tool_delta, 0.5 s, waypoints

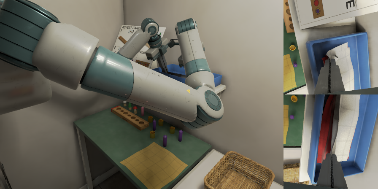R 261 275 798, 35 88 33, 65 -48 59, 2. L 128 275 941, 36 88 32, 64 -48 60, 2. Base. Camera 705, 0 41 91, 100 0 0

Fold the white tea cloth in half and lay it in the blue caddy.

R500495493499501499503 L499494494498501499503 B500500500
